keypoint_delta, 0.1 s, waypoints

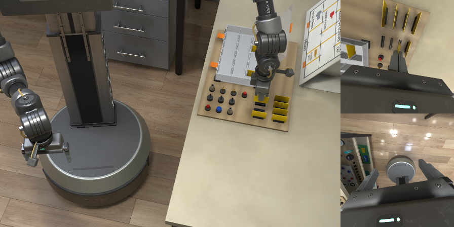R -375 1398 794, 0 100 0, -100 0 -8, 110. L 338 1466 1096, 6 100 -1, -22 0 -97, 1. Base. Camera 1554, 0 82 57, 100 -1 0

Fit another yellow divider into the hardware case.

R499500500 L489480550503500504501500496 B500500500
